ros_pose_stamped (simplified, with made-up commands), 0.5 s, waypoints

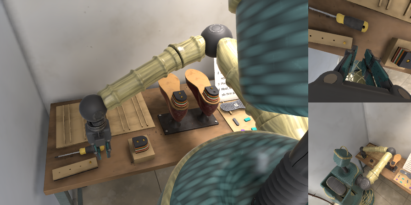R 543 150 91, 0 -1 -100, -14 -99 1, 23. Base. Camera 2 204 822, 66 -32 -67, -41 -91 3
pose: {position: {x: 0.5432, y: 0.1495, z: 0.0914}, orientation: {x: 0.998, y: -0.069, z: 0.000, w: 0.006}}
gripper: {position: 0.0229}
base: {forward: 0.0000, left: 0.0000, turn_left: 0.000}

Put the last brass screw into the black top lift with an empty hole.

pose: {position: {x: 0.5408, y: 0.2083, z: 0.0500}, orientation: {x: 0.998, y: -0.069, z: 0.002, w: 0.004}}
gripper: {position: 0.0227}
base: {forward: 0.0002, left: 0.0001, turn_left: 0.000}
